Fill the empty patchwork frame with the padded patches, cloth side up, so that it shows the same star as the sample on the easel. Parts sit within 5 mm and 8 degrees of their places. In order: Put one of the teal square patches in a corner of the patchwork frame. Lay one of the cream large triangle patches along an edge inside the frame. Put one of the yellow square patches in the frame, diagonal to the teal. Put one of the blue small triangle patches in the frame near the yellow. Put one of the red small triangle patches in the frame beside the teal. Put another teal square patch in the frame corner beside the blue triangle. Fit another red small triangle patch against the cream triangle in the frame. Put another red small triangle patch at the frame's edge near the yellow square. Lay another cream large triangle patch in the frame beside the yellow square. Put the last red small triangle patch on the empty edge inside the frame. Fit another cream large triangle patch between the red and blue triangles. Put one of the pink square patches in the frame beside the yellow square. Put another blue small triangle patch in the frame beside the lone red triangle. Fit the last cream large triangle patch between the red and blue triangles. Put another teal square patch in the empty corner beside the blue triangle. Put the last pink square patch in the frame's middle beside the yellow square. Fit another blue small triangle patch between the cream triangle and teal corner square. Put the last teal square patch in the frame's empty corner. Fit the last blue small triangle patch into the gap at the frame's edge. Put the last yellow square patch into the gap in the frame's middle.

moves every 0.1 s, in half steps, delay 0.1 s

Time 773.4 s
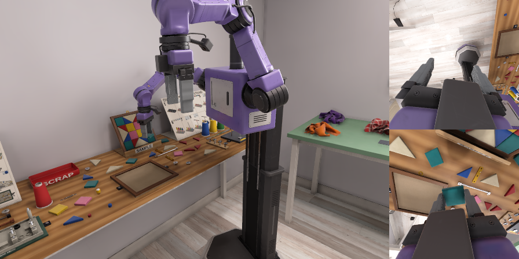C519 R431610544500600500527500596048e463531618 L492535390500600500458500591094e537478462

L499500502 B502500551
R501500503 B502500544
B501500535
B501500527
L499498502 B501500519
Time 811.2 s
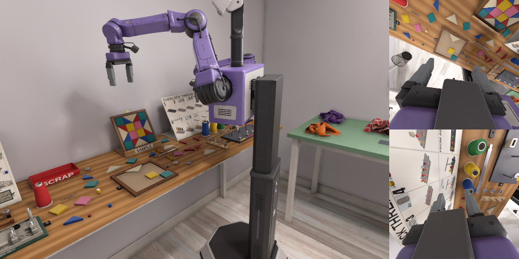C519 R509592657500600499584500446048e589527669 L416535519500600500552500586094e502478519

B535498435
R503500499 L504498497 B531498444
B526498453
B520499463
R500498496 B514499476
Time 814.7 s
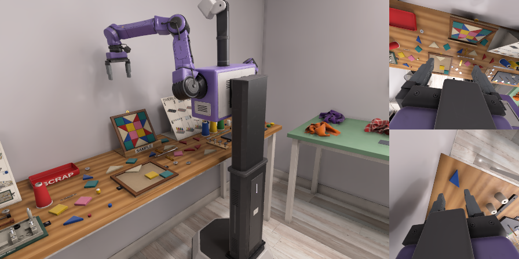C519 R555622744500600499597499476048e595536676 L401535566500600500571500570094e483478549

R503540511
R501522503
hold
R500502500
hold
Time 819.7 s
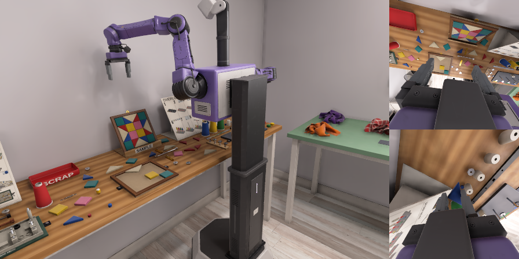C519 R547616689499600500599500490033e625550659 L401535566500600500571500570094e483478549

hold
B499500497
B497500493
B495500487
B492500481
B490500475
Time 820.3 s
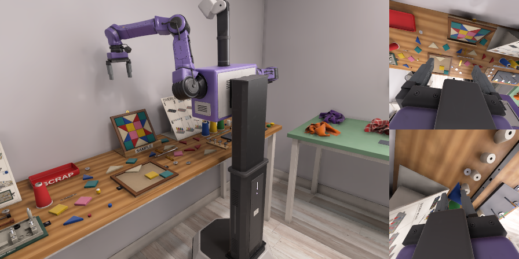C519 R551616688500600500599500488033e627550657 L402535568500600500573500569094e483478549

R504500497 L503498499 B488500470
B486500465
R503500499 B484501459
L502500501 B482501454
B480501450
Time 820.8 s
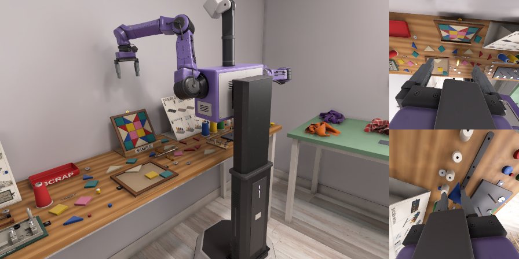C519 R573616681499600500597500475033e643550642 L410535581500600500581500559094e488478551

B478501447
B476501442
R501498498 B474502437
B473502433
B472502430
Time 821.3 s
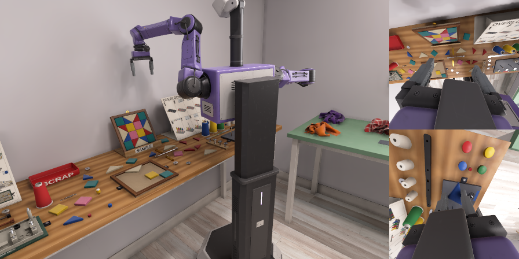C519 R607616663499600500590500456033e667550611 L427535598500600500591500541094e497478553

L500498500 B470502428
L500500500 B469502424
B468503421
B467503418
R501500498501502498500 L500500500 B465503416
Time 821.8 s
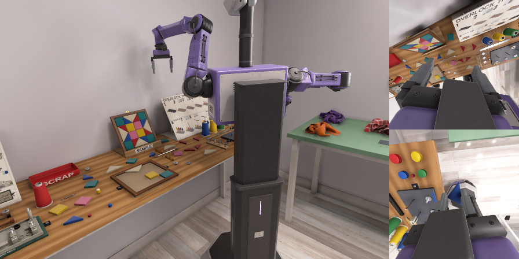C519 R645616629499600500574500433033e688550564 L454535616500600500599500515094e509478553

B465503416
B464503414
R499498497500500500500 B464503412
B463503411
B464504410
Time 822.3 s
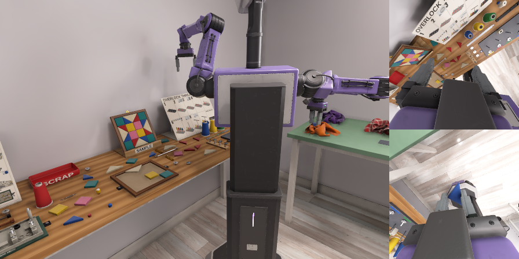C519 R676616578500600500549500413033e696550504 L490535625500600500599500484094e522478549

B463504410
B463504411
B463503414
B464503413
B465504413
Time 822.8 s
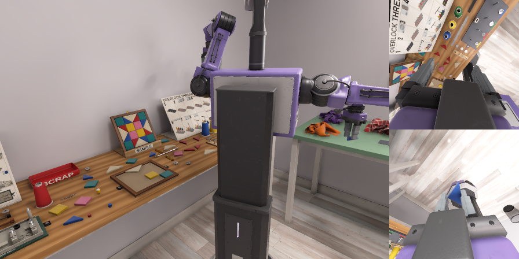C519 R689616519500600501519501402033e684551441 L528535623500600500588500453094e534478541

B465504413
B466504418
R499500502 B467503421
B468503423
B469503425
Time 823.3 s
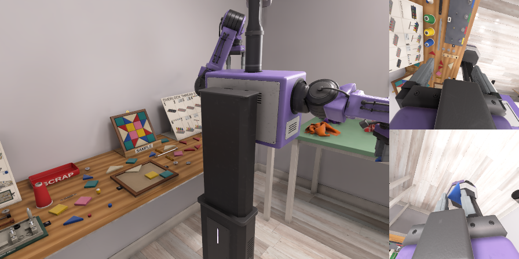C519 R683616461500600501488501401033e654551388 L562535610500600500569500428094e543478529

B470503427
B471503430
B472503435
L497500501 B474503439
B476502445
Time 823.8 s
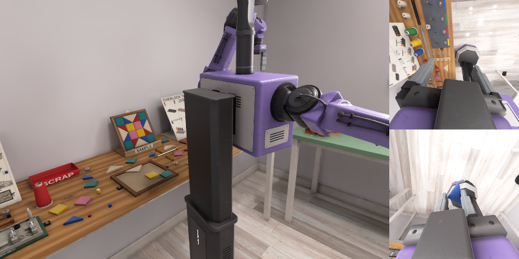C519 R666616419500600501464501407033e617550352 L585535592500600500550500413094e547478518

B478502449
R500500504 B480502453
B482502456
B484502462
B486502467
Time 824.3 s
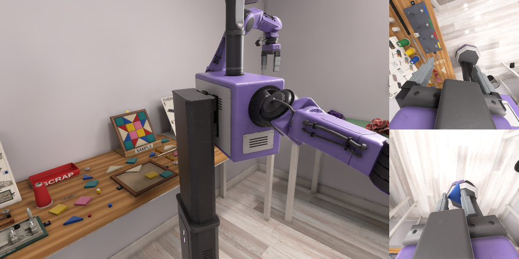C519 R644616387500600500445500416033e584550333 L600535573500600500531500405094e548478509

L499500502 B488502472
R501498503 B490501476
B492501481
L501500503 B494501486
R504500502 L501500503 B496501490
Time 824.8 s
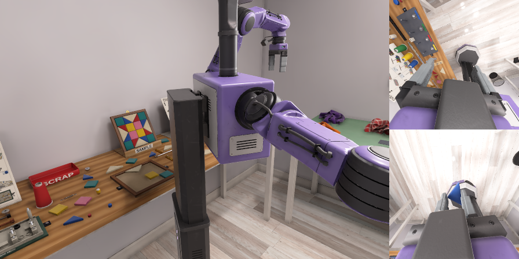C519 R632616375500600500438500422033e566550325 L605535564500600500522500402094e547478504

hold
B500501499
L501502503 B501501504
R499500502500498500500 B500501510
B500501516
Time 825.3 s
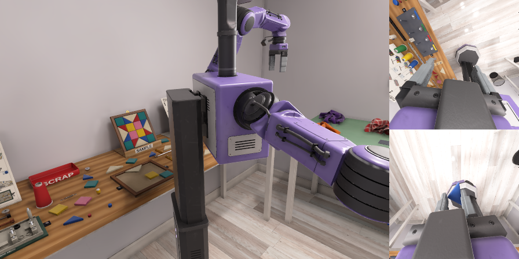C519 R632616375500600500438500421033e564550325 L605535564500600500522500402094e547478504

B500501522
R499498502 L496500503 B500501527
L498500504 B500501531
B500501537
R502500501 B500501542
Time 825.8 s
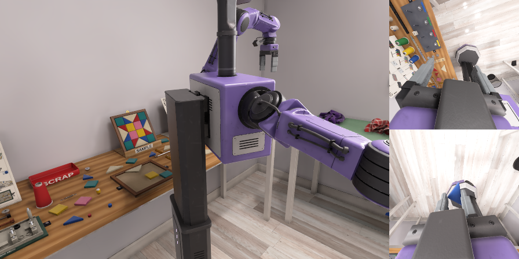C519 R638616386500600501446500416033e574550329 L594535572500600500531500405094e542478507

B499501546
L497500501 B499501551
R499500502 B499501556
B499501560
B499501563
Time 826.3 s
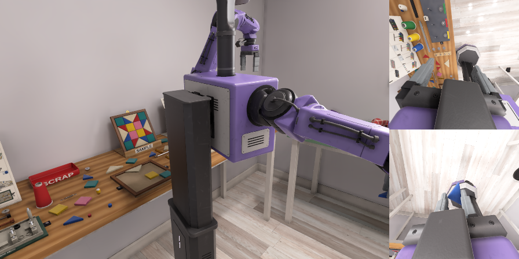C519 R648616410500600500462500407033e595549342 L571535585500600500547500412094e532478511

B499501567
B499502570
B499502573
B499502577
R499498502 L497500501 B499502579
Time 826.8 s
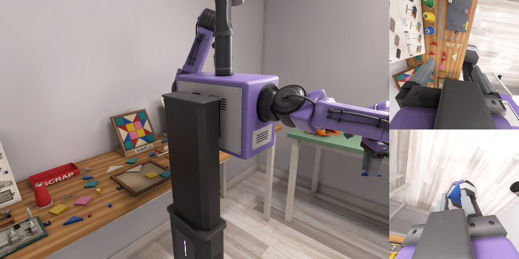C519 R654616444500600500487500401033e620549365 L536535594500600500568500427094e518478513

B499502582
B499502584
B499502586
B499502587
B499502589
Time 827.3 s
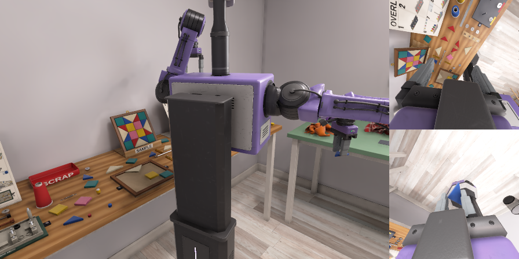C519 R650616487500600500517500401033e641549400 L492535594500600500587500450094e499478511

B499502590
B499502590
B499502591
B499502591
B499503591
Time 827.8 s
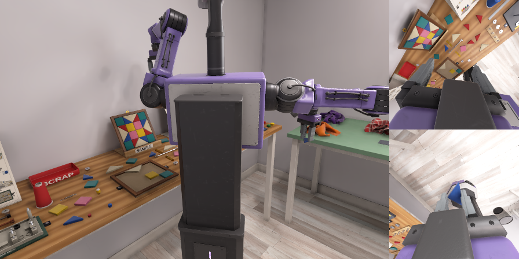C519 R632616528500600500548500412033e651549442 L448535579500600500598500481094e481478503

B499503590
B499503590
B499503589
B499503587
B499503585
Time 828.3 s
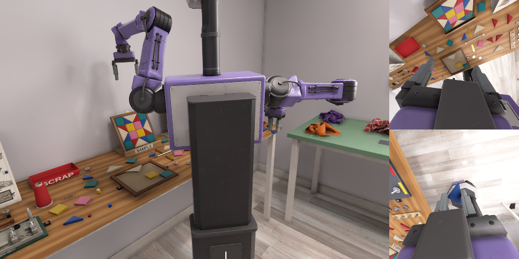C519 R601616562500600500573500432033e647549487 L410535551500600500599500513094e467478489

B499503583
B499503580
B499503577
B498503574
B497503572
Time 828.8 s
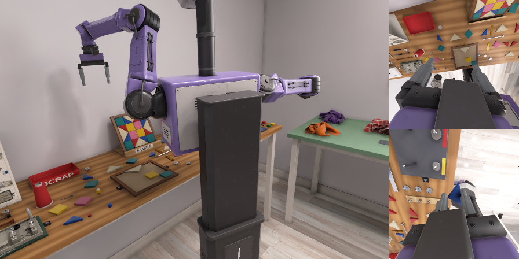C519 R565616583500600500590500456033e630549525 L386535517500600500591500541094e457478474

B497503569
B498503567
B498504563
B498504558
B498504553
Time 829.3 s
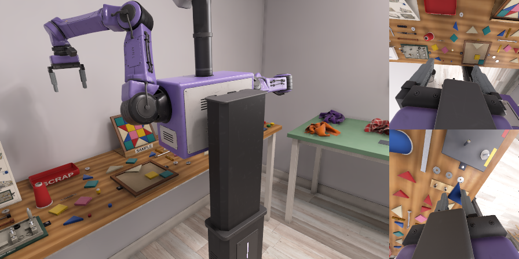C519 R533616591500600500598500479033e609549551 L374535484500600500579500562094e454478459

R503500499 L502498501 B498504549
B498504545
R503500499 B498504541
L502500501 B499504536
B499504531
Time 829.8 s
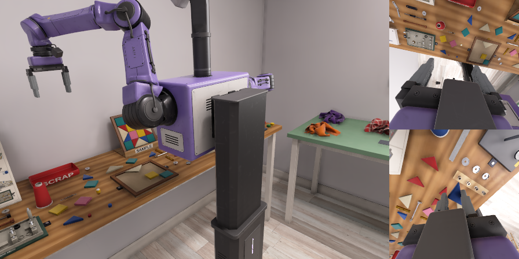C519 R510616592500600500600500495033e591549565 L371535461500600500567500574094e454478449

B500504525
R502500501 B499504520
B500504514
R504500500 L501500503 B500504510
hold
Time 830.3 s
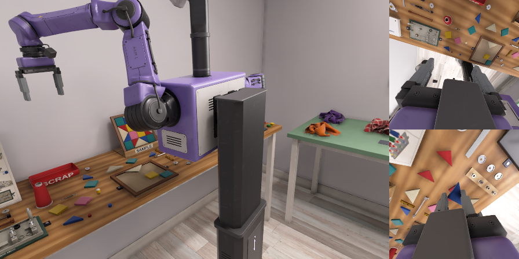C519 R500616591500600500600500503033e581549571 L371535449500600500561500579094e455478443

hold
hold
R500500500
hold
hold
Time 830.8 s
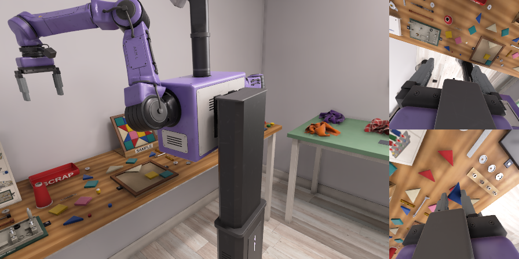C519 R499616591500600500600500504033e581550571 L371535449500600500561500579094e455478443

R482500477 B500500500
R465498455
R441498427501500498500
R425498407
R412502391500502500500
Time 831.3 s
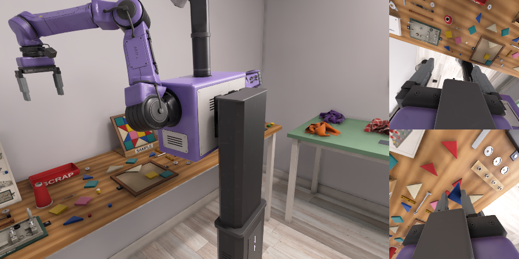C519 R494616584500600501600500504033e577545574 L371535449500600500561500579094e455478443

R406504381
R404504378497504501500
R404502376
R403502375
R403502375498502504500e352480502
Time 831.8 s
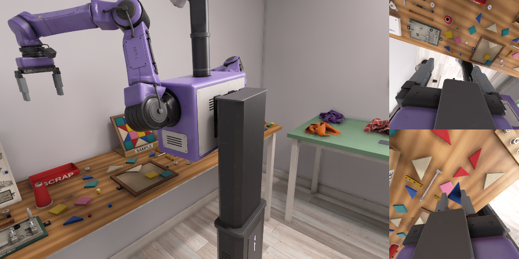C519 R476616562501600501600499502033e552527582 L371535449500600500561500579094e455478443

R401502374498504504500
R403504375
R402508377
R404518378497502501500
R409538385
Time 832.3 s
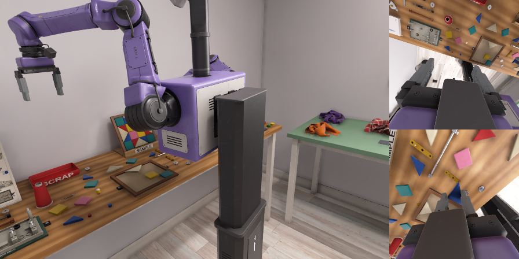C519 R457617539501600501600499500033e523524580 L371535449500600500561500579094e455478443

R414556392499502502500
R425566405499502502500
R436564419
R451552438
R464538456
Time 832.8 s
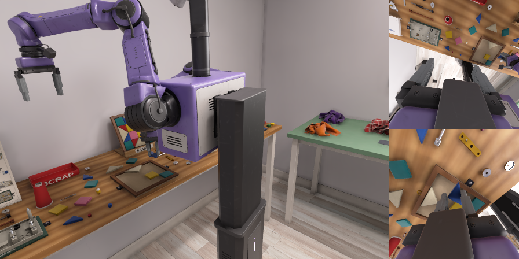C519 R442628520501600500600499499033e497531570 L371535449500600500561500579094e455478443

R478524473
hold
R495506493
hold
hold
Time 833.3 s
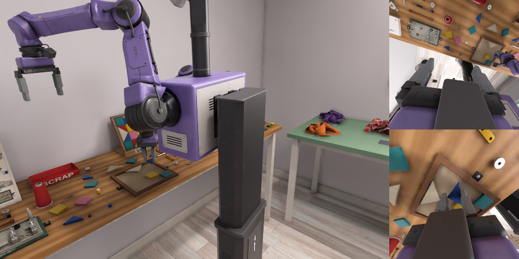C519 R438632515500600500600500499033e491535566 L371535449500600500561500579094e455478443

hold
hold
R499518502
R500536504
R500544504
R499540502499502502500
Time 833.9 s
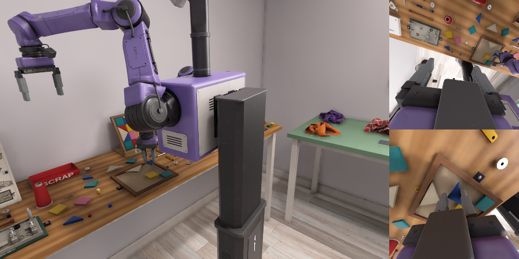C519 R438635515501600500600499499033e490537566 L371535449500600500561500579094e455478443

R500530500
R500526500
R500522500
R500518500
hold
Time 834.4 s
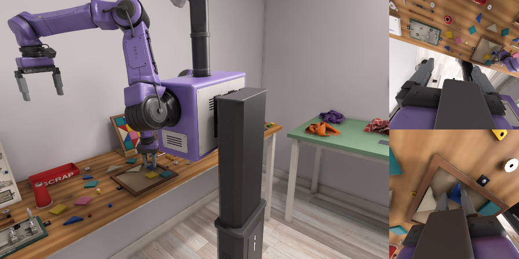C519 R438641516500600500600500498033e489541565 L371535449500600500561500579094e455478443

hold
hold
R500502500500500500510
R500502500500500500504
hold
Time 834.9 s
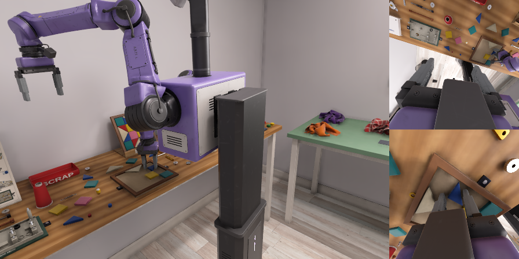C519 R438642516500600500600500498043e489541565 L371535449500600500561500579094e455478443

hold
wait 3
R500488500
R502476501
R508452511
R518434523501502498511
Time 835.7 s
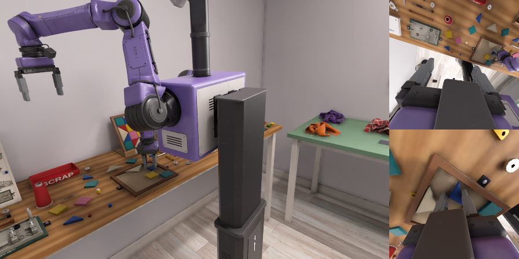C519 R438640516500600500600500498037e489541565 L371535449500600500561500579094e455478443

R530416547501514498500
R542408567500528500500
R553406584500544500500
R561412595500556500500
R567434605501570498500
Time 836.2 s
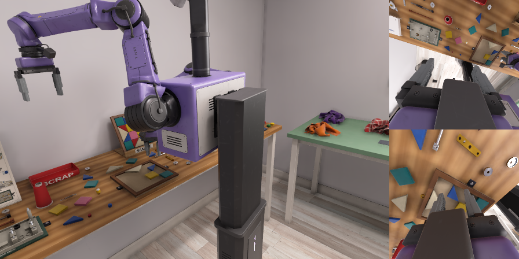C519 R443625525500600500599500486048e501531572 L371535449500600500561500579094e455478443

R569458610501580498500
R571480611501588498500
R569492610500590500500
R568498608500592500500
R567500605500592500500
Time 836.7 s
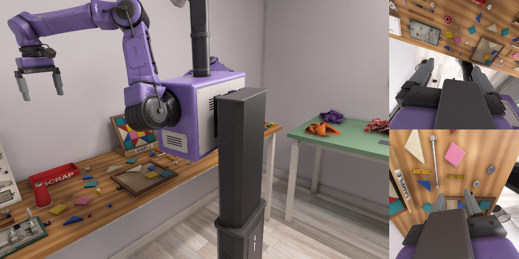C519 R456616545500600500579500439048e524526581 L371535449500600500561500579094e455478443

R565500601501592498500e609524512
R563502600501592498500
R563500600501592498500
R563502600501592498500
R565502601501592498500
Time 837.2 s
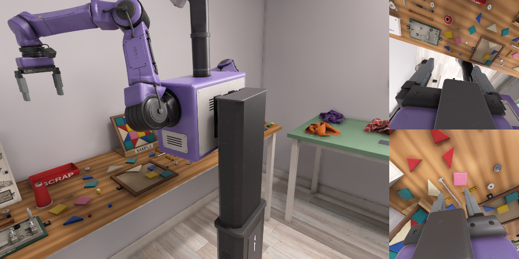C519 R469616565499600500530500404048e545531583 L371535449500600500561500579094e455478443

R564500603500592500500
R567500605500592500500
R569500610500590500500
R572500614501588498500
R576502618501586498500
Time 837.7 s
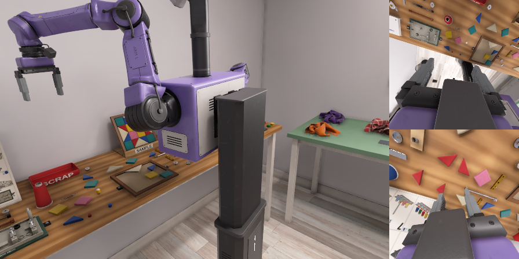C519 R481616586499600500468500405048e562537581 L371535449500600500561500579094e455478443

R575510620501580498500
R572522617501570498500
R558544593501550498500
R541562564
R524566537
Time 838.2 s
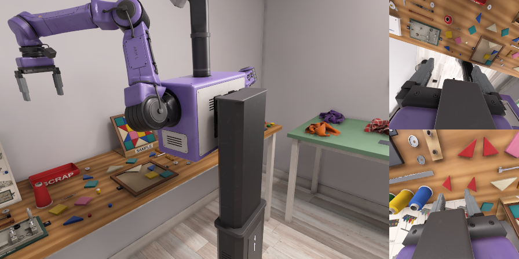C519 R495619608500600499426499433048e570541578 L371535449500600500561500579094e455478443

R511556522
R506536510
hold
hold
R500502500
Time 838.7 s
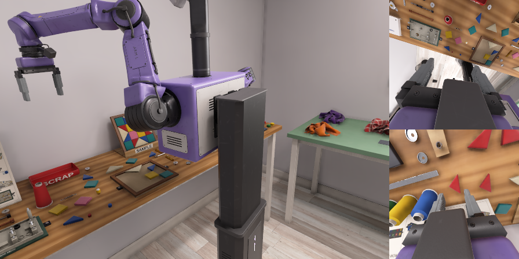C519 R498629613500600500422500437048e568542579 L371535449500600500561500579094e455478443

hold
hold
R500532500
R501560498
R502576496
R500570500
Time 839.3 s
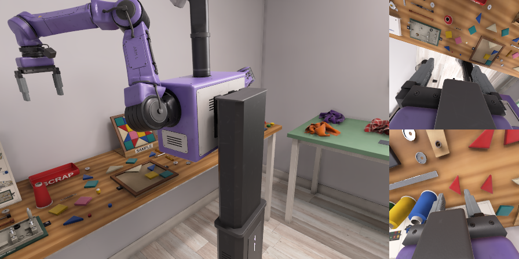C519 R499633613500600500422500437048e567542579 L371535449500600500561500579094e455478443

R498552499
R500534500
hold
hold
hold
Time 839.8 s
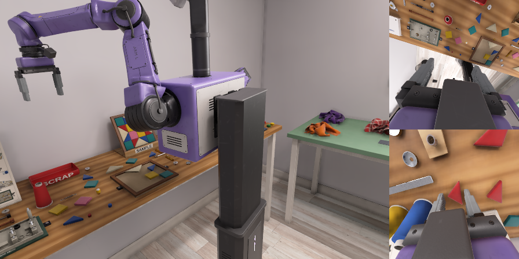C519 R498643613500600500422500437048e562543581 L371535449500600500561500579094e455478443

R500502500499500502481
hold
hold
R500500500500500500493
hold
